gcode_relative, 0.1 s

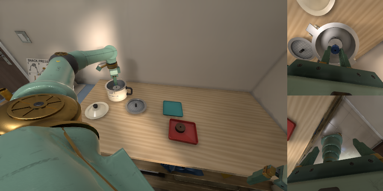R 382 -152 189, 0 0 -100, 0 -100 0, 110. L 390 676 123, -1 0 -100, 39 92 0, 26. Base. Head 48 42. Camera 107 62 577, 50 55 -67, 74 -67 0

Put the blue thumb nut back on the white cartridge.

T2 G91 G1 X-0.2 Y0.5 Z-3.3 A0.0 B0.0 C0.0 S14.2
